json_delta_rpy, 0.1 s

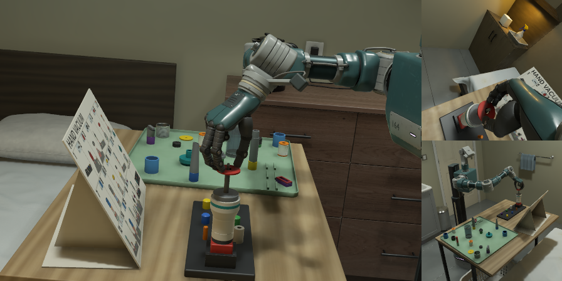R 574 165 229, -2 1 -100, 94 34 -2, 28, tips 16 26 124, 24 67 124, 6 70 125, -11 43 57, -22 42 51. Base. Camera 880 1192 615, -24 -92 -31, -97 23 7

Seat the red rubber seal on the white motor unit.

{"arm": {"position": {"x": 0.0, "y": -0.2, "z": -0.9}, "grip": 0.14}}
